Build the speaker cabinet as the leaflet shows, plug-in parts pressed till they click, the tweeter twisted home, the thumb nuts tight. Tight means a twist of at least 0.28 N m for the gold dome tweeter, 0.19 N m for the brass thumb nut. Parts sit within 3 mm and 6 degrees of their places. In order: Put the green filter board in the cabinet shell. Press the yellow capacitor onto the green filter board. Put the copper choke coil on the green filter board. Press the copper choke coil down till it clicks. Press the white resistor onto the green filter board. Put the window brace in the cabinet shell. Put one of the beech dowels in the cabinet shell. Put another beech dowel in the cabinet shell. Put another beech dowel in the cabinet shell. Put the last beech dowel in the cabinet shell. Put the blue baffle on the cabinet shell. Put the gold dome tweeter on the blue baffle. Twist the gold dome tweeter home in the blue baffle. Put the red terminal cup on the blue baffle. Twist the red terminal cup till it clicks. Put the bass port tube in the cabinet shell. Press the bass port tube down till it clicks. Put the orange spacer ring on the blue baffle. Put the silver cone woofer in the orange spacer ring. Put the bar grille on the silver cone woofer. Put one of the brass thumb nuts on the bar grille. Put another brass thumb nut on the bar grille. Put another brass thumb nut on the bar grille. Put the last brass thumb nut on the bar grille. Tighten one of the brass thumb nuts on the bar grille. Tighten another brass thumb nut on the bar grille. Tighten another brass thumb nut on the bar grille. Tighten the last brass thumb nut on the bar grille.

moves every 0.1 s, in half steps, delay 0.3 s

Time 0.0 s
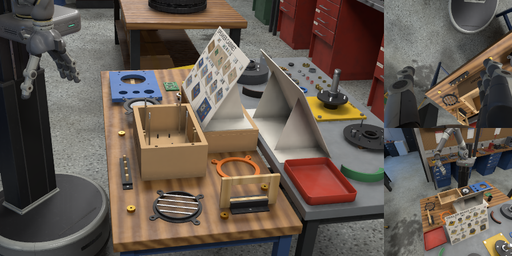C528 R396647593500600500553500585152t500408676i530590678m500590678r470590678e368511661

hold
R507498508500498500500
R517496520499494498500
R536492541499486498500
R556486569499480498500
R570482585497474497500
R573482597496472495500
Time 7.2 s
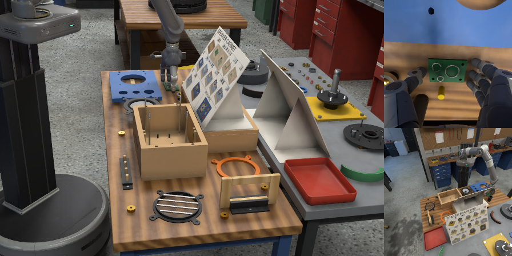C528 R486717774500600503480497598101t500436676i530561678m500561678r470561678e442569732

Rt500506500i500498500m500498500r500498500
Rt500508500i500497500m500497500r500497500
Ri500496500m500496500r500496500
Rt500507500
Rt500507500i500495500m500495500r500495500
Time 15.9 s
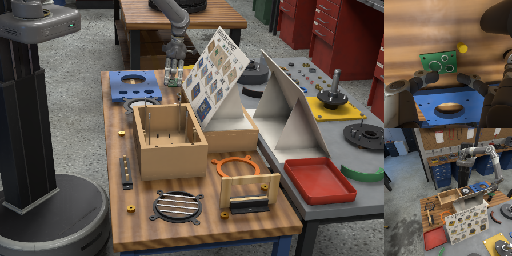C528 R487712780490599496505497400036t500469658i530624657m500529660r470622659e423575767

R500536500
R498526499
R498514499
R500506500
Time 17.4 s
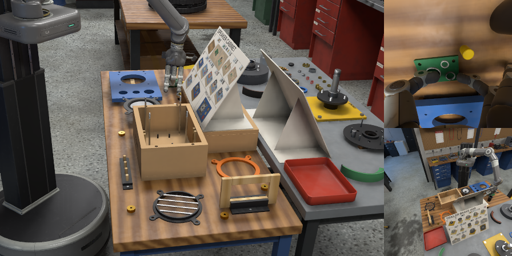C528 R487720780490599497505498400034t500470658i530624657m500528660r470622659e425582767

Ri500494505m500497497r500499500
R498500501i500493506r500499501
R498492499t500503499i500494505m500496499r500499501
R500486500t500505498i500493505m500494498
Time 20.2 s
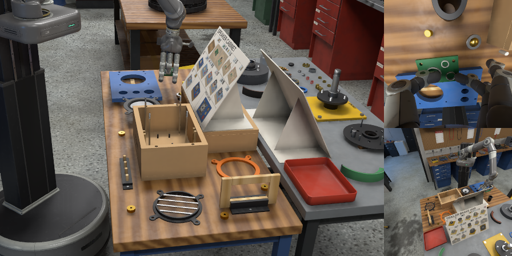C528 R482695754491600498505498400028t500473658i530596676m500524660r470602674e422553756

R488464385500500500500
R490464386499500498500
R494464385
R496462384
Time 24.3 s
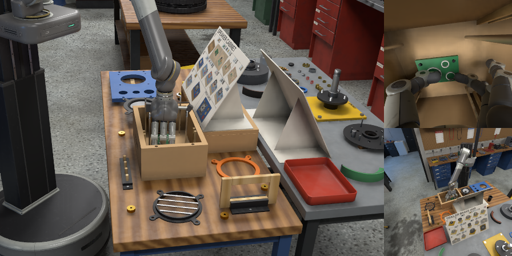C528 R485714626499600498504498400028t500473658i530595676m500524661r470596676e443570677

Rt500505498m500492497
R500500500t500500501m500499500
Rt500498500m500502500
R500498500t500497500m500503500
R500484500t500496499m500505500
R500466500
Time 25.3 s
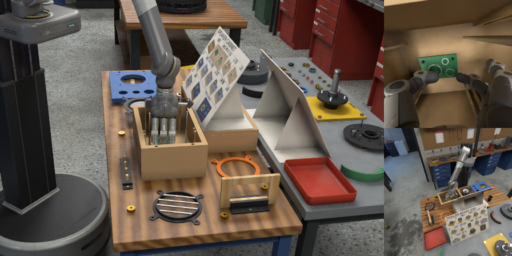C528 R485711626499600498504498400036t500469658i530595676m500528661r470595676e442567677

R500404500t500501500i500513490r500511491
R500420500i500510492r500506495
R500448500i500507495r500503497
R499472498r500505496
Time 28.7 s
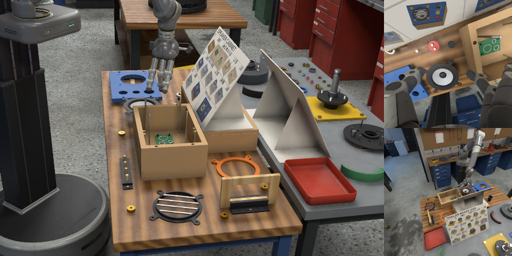C528 R483677683498600497479497402096t500434676i530625657m500553678r470625657e427536719

R518522622500514500500t500510500m500488500
R520522621500514500500t500510500m500488500
R522522621500516500500t500511500m500488500
R526524620500516500500t500512500m500495500
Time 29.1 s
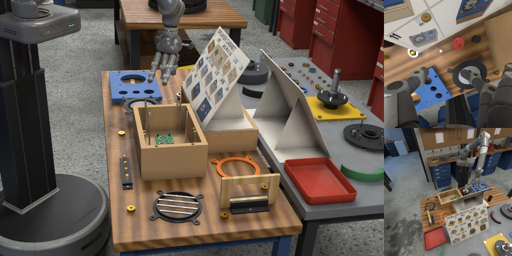C528 R486681710498600496468496405073t500443676i530625657m500539678r470625657e424540737

R528530619500514500500t500512500m500495500
R529538615500514500500t500512500m500497500
R529548610499514498500t500512500
R531558603499512498500t500512500
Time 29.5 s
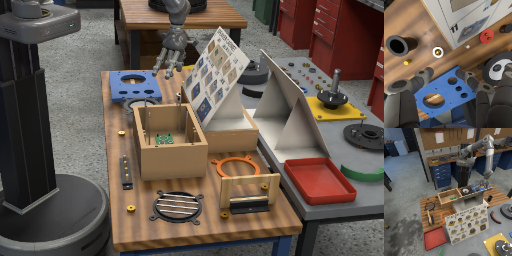C528 R491686737497600496457495410049t500455676i530625657m500528678r470625657e422549753

R530558591500510500500t500504499m500492498r500499501
R525550576502510499500t500516495i500497503m500474490r500495504
R519536555t500503499i500499500m500497499r500499500
R511522530501504498500t500502501i500501499m500508502r500501499
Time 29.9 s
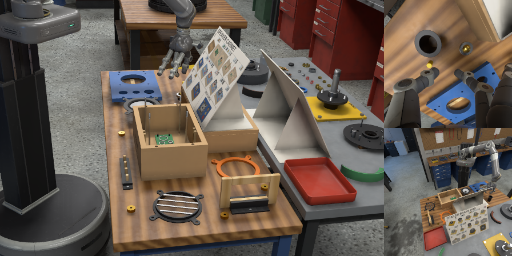C528 R498698762496600495448493415033t500468676i530625657m500525678r470625657e422566764

R508510512i500502498
R506504506
hold
hold
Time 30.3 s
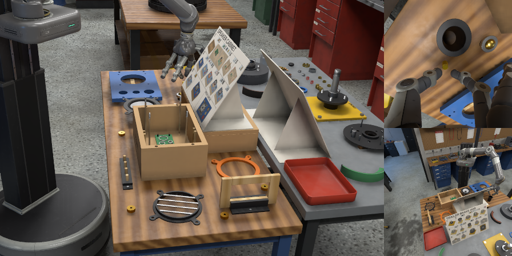C528 R501705772496600495443493418023t500473675i530624658m500520677r470624657e423578768

R499500498
hold
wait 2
R500510500
R500524500
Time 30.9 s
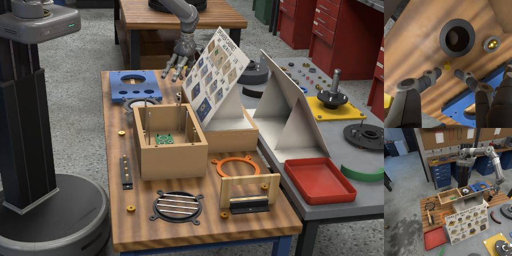C528 R502705773497600495444494418029t500472676i530625657m500525678r470625657e423579768

R502534499
R502534499
R498526501
R498514501
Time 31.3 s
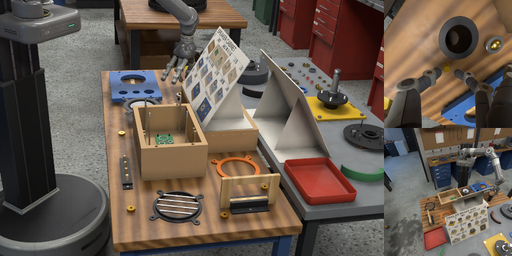C528 R502709773497600495444494418029t500473676i530625657m500525678r470625657e424581768

R500506500
R500504500
hold
hold
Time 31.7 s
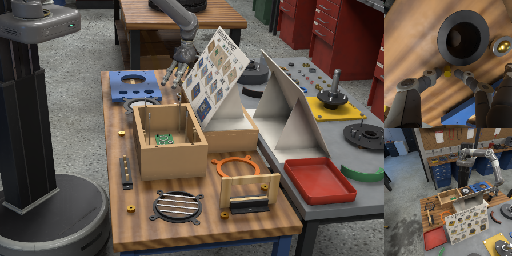C528 R502714773497600495444494418029t500473676i530625657m500525678r470625657e425586767

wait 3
Rt500505500m500496500
hold
Rt500505500m500496500
Rt500505500m500496500
Rt500505500m500496500
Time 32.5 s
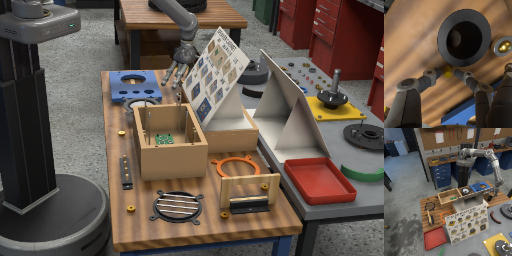C528 R502714773497600495444494418028t500473676i530625657m500524678r470625657e425586767

Rt500505500m500496500
Rt500505500m500496500
Rt500503499i500499501m500496499r500499501
Rt500506497i500494505m500489496r500494505
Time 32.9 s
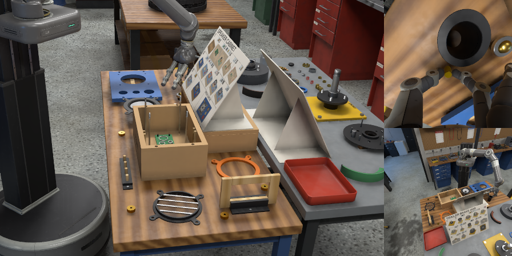C528 R502714773497600495444494418016t500480676i530625657m500519678r470625657e425586767

Rt500510495i500493506m500483492r500493506
R500496500i500492506r500493506
R500488500t500511496i500492506m500483493r500492506
R500484500i500492506r500492506
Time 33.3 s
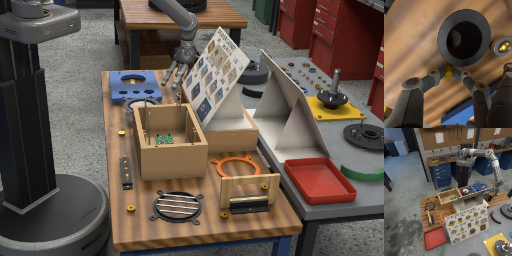C528 R502714773497600495444494418013t500481676i530622659m500518678r470622659e425586767

R499486498i500492505r500492506
R499490498i500492505r500492505
R500494500i500492505r500492505
Ri500492505r500493504
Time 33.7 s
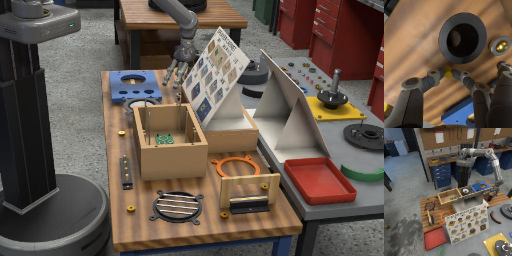C528 R502712773497600495444494418012t500482675i530614666m500517677r470614666e425584767

R498498501i500492505r500493504
Ri500492504r500494503
hold
Rr500496502
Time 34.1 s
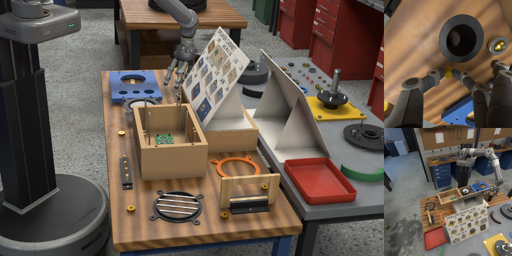C528 R502711773497600495444494418012t500482676i530604672m500517677r470605672e425583767

Ri500497501r500496502
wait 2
R494490487500498500500e493488504
R486480473500494500500
R472464450500488500500
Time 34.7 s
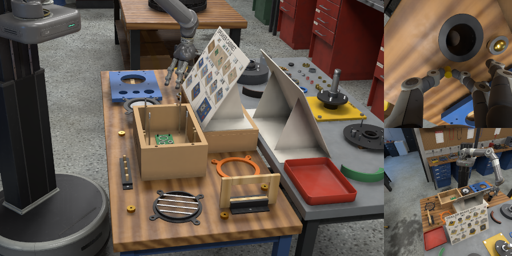C528 R502711773497600495444494418012t500482676i530594676m500517677r470596676e425583767

R459454427500484500500
R451452408500480500500
R448456399501478502500
R451458394499476502500
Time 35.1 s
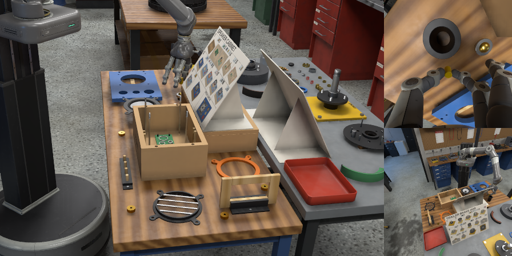C528 R497705765497600495449495414012t500482676i530594676m500517677r470596676e423576767

R455460392498476501500
R459460391498474501500
R464458388499474502500
R468460386499476502500
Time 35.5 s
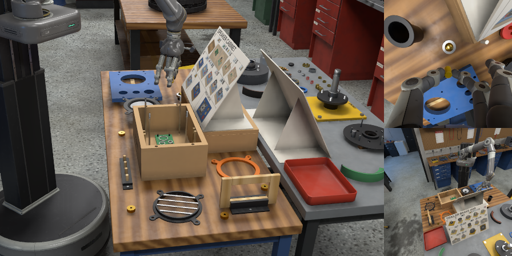C528 R486696742498600495465495406012t500482676i530594676m500517677r470596676e421556759

R471460385498476501500
R478458386498476501500
R482460386499476502500
R486462385499474502500
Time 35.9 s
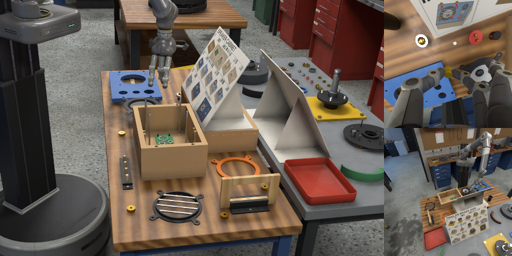C528 R479687718499600495484495401012t500482676i530594676m500517677r470596676e421541744

R492460383500474500500
R496464382500476500500
R501472379498476501500
R507488379498474501500
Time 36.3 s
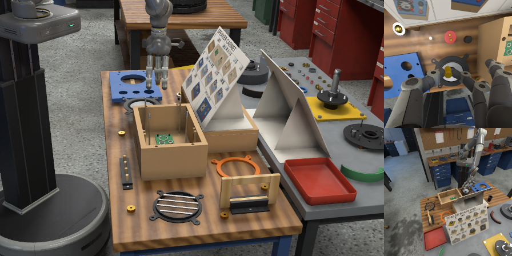C528 R475678692500600494504494400012t500482676i530594676m500517677r470596676e421531726

R512504379498474501500
R514518381500476500500
R519530383500476500500
R523540384498476499500e533550421
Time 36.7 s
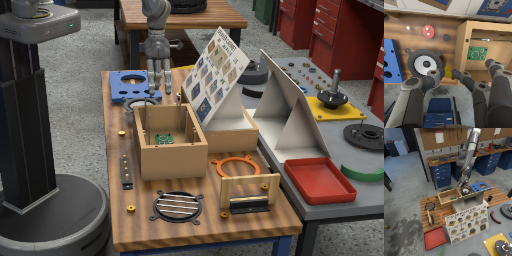C528 R475673669501600494521494402012t500482676i530594676m500517677r470596676e422528708

R524550392499478498500e531558422
R523568410499482498500
R520584427499486498500
R514586456499490498500
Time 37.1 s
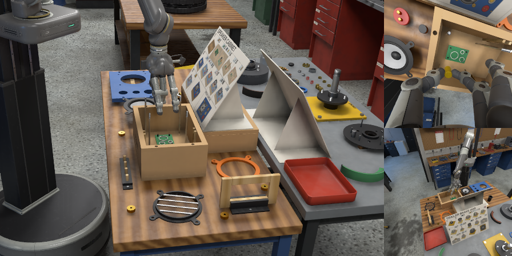C528 R480681639502600494542494409012t500482676i530594676m500517677r470596676e428537690

R509576481
R505550494
R502528501
R501514502
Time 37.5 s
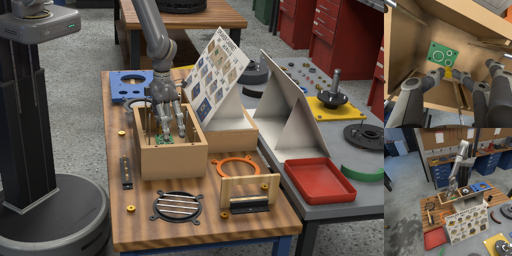C528 R484698625502600495550495414012t500482676i530594676m500517677r470596676e435553675

R498508501
hold
hold
R500500500500498500500
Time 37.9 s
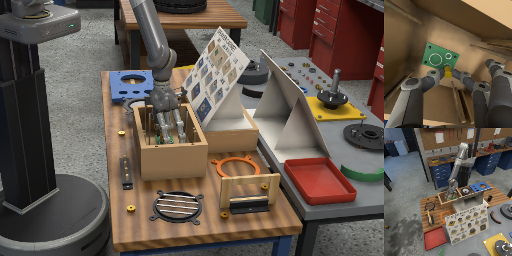C528 R484704625503600495550494414012t500482676i530594676m500517677r470596676e437559672

hold
hold
hold
R500504500
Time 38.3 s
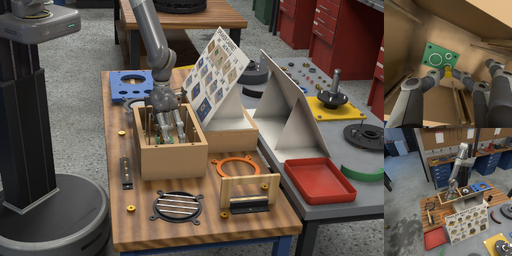C528 R484705625503600495551494414012t500482676i530594676m500517677r470596676e437559672

R500510500
R500512500
R500510500
R498508501
hold
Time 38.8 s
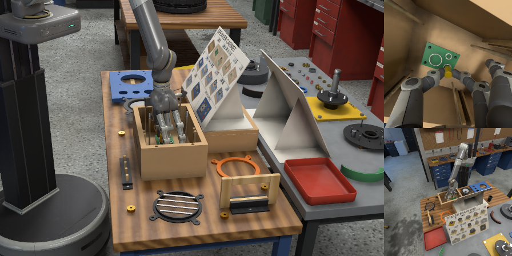C528 R484705625503600495551494414012t500482676i530594676m500517677r470596676e437560672

hold
hold
hold
hold
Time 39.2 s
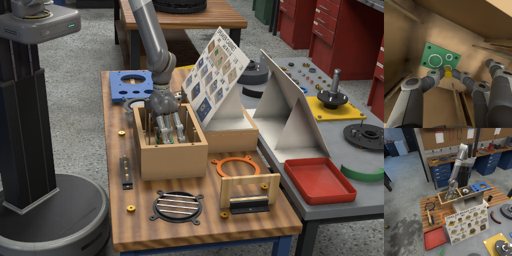C528 R484707625503600495551494414012t500482676i530594676m500517677r470596676e438561672

hold
R500500500t500521491i500505498m500470486r500503498
R500502500t500533481m500453470r500504498
Rt500538477i500503499m500446462r500502499
Ri500499500m500446461r500499500
R500506500i500497501r500497501
R500512500r500497501
R500514500
R500520500
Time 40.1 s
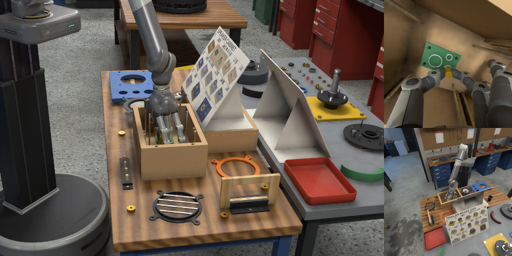C528 R484708625503600495551494414010t500484675i530598675m500517677r470598675e438561671

R500524500
R500526500501500502500
R499528498
R499530498
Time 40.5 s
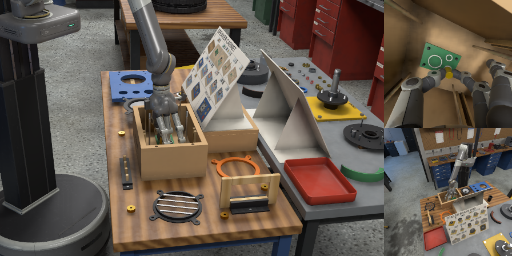C528 R484709625503600494551493414010t500484674i530596676m500517677r470596676e438562671

hold
R500532500
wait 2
R499522498
R499514498
R500508500
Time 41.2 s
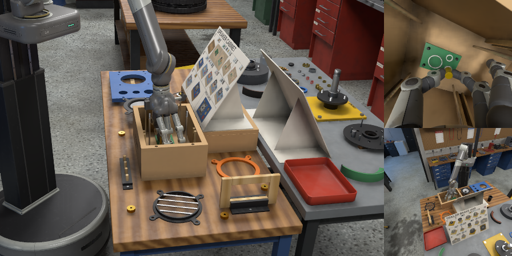C528 R484709625504600494551493414010t500484674i530596676m500517676r470596676e438562671

R500502500
hold
R500502500
hold
